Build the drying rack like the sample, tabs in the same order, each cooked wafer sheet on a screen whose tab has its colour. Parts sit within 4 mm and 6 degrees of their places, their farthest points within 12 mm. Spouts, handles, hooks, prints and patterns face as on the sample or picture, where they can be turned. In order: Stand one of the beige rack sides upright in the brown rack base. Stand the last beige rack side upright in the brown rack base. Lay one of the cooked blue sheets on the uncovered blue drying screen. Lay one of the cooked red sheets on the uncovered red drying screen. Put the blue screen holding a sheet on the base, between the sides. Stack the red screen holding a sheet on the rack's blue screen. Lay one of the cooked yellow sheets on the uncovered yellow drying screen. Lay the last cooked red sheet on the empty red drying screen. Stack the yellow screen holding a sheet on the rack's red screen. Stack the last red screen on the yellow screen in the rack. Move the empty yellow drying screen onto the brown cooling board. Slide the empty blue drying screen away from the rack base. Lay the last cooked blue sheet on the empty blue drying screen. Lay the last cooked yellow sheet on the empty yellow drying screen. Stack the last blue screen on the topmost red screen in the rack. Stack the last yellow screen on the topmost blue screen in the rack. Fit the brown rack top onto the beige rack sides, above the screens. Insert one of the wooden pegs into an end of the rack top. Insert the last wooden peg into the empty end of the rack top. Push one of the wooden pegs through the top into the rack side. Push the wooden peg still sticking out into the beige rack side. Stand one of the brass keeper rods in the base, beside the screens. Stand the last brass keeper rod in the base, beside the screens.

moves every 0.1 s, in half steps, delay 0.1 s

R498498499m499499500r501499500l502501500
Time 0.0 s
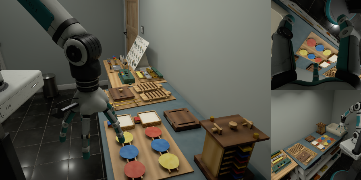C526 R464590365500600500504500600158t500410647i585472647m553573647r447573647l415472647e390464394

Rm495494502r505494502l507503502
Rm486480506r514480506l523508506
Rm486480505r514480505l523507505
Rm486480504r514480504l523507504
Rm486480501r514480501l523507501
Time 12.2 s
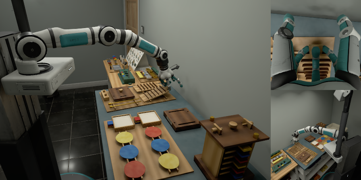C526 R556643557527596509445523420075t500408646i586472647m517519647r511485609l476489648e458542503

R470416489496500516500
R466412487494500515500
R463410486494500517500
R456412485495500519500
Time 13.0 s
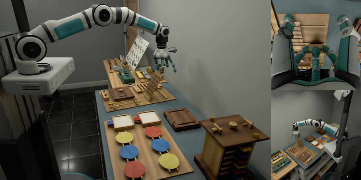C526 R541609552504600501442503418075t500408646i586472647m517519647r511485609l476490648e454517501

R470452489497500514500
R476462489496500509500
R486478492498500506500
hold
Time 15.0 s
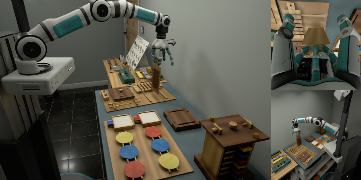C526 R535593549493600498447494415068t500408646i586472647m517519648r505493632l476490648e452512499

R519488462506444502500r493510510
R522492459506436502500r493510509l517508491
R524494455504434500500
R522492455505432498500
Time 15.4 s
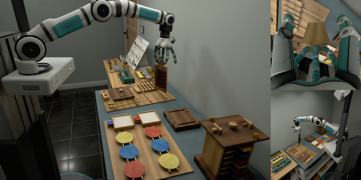C526 R540591541493600499487498401066t500408646i586472647m517519648r503496636l475491648e454512496

R521492452506430500500
R521494452506430500500
R521496452504432500500
R520494454505432498500
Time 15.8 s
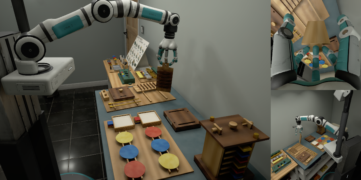C526 R545590532494600500538502407066t500408646i586472647m517520648r503496637l475491648e456512491

R518496453505430498500
R519496451504430500500
R517496451504432500500
R517496451504432500500
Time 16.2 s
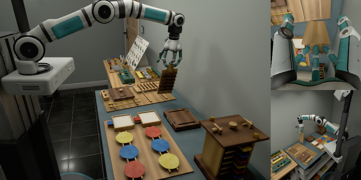C526 R550590522494600500578504438066t500408646i586472647m517520648r503496637l475491648e458513487

R517496451505430498500
R515498450505430498500
R515498450503430497500
R513498449503430499500
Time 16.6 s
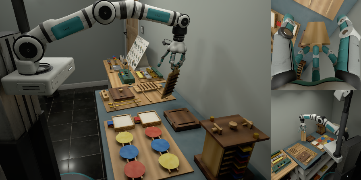C526 R554590513495600501598505479066t500408646i586472647m517520648r503496637l475491648e460513482

R513496449503432499500
R513496449504432500500
R511496449505430498500
R509498448503430497500
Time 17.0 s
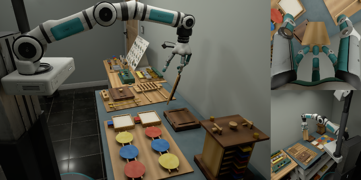C526 R558590501495600502593504536066t500408646i586472647m517520648r503496637l475491648e462515478

R509496448503432497500
R509498450503432497500
R509498448503430497500
R509498448503430497500
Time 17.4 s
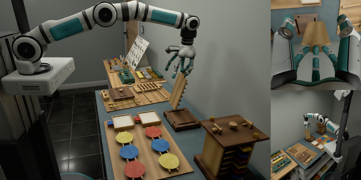C526 R561590491497600502564500577066t500408646i586472647m517520648r503496637l475491648e463515473

R507500447501430498500
R505500448501430496500
R505504448501432496500
R504506446503432497500
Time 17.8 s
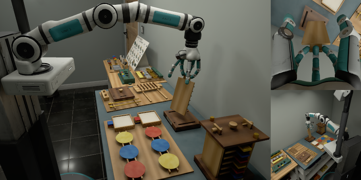C526 R564590481497600502523498597066t500408646i586472647m517520648r503496637l475491648e464516468

R504506446503430499500
R504508446501430496500
R503512448501432496500
R500510449501434496500
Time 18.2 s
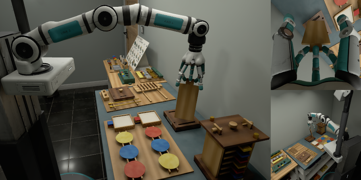C526 R566593469498600503466497594065t500408646i586472647m517520648r503496637l475491648e465517463

R500510455501442496500
R500508461501450496500
R498506471499462497500
R497504480498474499500
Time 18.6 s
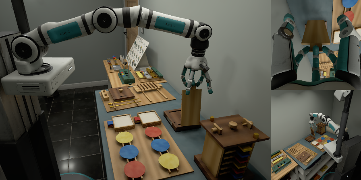C526 R566595461499600503434497575065t500408646i586472647m517520648r502497637l475491648e466518458

R496500488500488500500
hold
hold
hold
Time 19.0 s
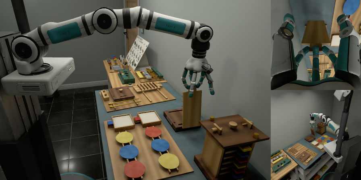C526 R567596458499600503425497566065t500408646i586472647m517520648r502497637l475491648e466519457

hold
hold
R496498500500498500500
hold
hold
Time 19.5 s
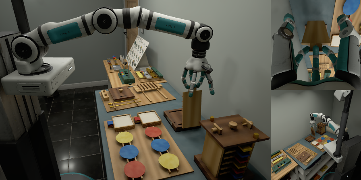C526 R567596458499600503425497566065t500408646i586472647m517520648r502497637l475491648e466519457

hold
R496496500503500499500
R494498504
R493498508504500501500
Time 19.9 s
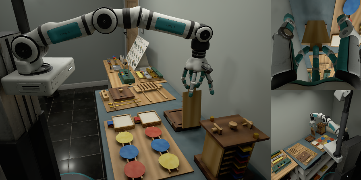C526 R566596458499600503425497566065t500408646i586472647m517520648r502497637l475491648e466519457

R494498510506500502500
R494498510506500500500
R491498512506500500500
R491498513506498500500
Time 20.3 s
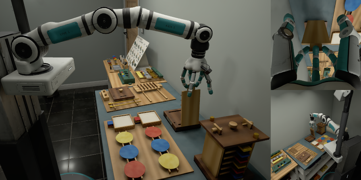C526 R566597461498600507425494566065t500408646i586472647m517520648r502497637l475491648e466519457

R492498514506498500500
R493498512506500500500
R494498510506500500500
R495498507
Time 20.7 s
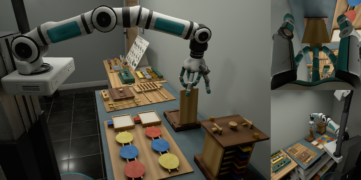C526 R565597464497599511424491565065t500408646i586472647m517520648r502497637l475491648e465517458

R496498505504500501500
hold
hold
hold
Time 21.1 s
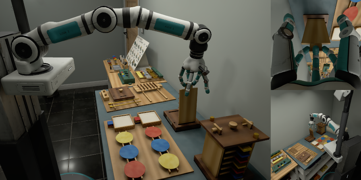C526 R564597466496599514424488564065t500408646i586472647m517520648r502497637l475491648e466518458

R494496498
hold
R498498495
R498500493
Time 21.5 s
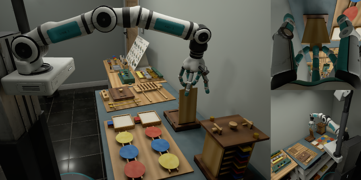C526 R564597466496599514424488564065t500408646i586472647m517520648r502497637l475491648e465518458

hold
hold
R496500499
R496502499
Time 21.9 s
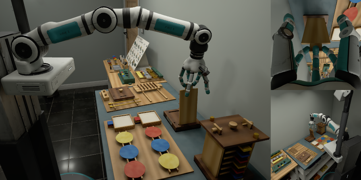C526 R564597466496599514424488564065t500408646i586472647m517520648r502497637l475491648e466518457

R496504499
R496502499
hold
R497500497
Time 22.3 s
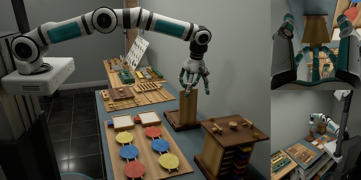C526 R564598466496599514424488564065t500408646i586472647m517520648r502497637l475491648e466519457

hold
hold
R496494499
R496490499
R496488499
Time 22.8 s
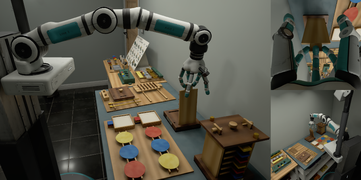C526 R564598466496599514424488564065t500408646i586472647m517520648r502497637l475491648e466519457

hold
hold
hold
R497498501
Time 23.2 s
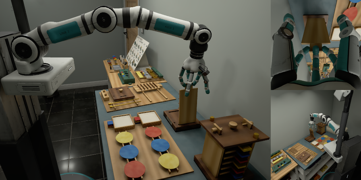C526 R564597466496599514424488564065t500408646i586472647m517520648r502497637l475491648e465518457

R496498505
hold
hold
hold
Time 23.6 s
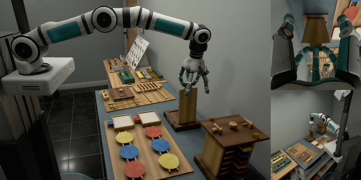C526 R564597467496599514424488564065t500408646i586472647m517520648r502497637l475491648e465518458

hold
hold
R496498499
R496500499
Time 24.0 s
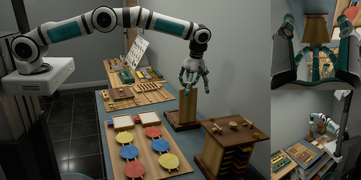C526 R564597466496599514424488564065t500408646i586472647m517520648r502497637l475491648e465518458

hold
R497500497
hold
R497500497
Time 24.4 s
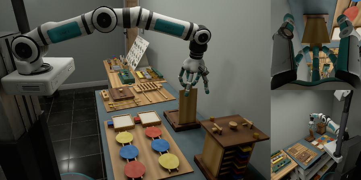C526 R564598467496599514424488564065t500408646i586472647m517520648r502497637l475491648e466518458

R496502499
R494504498
hold
hold
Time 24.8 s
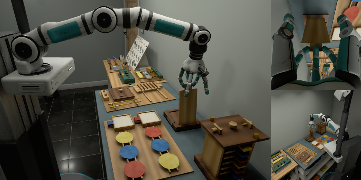C526 R564598467496599514424488564065t500408646i586472647m517520648r502497637l475491648e466518458

hold
R497494497
R497490497
R498488499
hold
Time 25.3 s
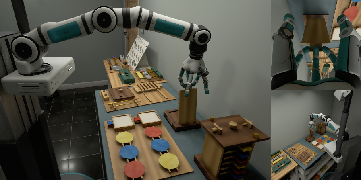C526 R564598466496599514424488564065t500408646i586472647m517520648r502497637l475491648e465518458

hold
hold
R494498498
R494500500
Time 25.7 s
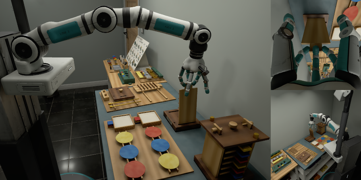C526 R564597467496599514424488564065t500408646i586472647m517520648r502497637l475491648e465518458

hold
R498498499
R499500497
hold
